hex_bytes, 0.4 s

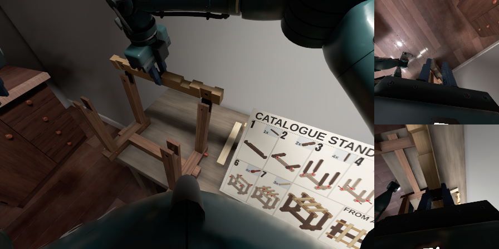R -77 242 406, 15 96 25, 48 -30 82, 24. L -445 222 290, -25 97 -6, -25 0 97, 26. Base. Head 0 48. Camera 1350, 0 74 67, 100 0 0

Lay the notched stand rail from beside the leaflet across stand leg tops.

7F97EB86881A7F27FBFFF800800800800800800C29800800800800800
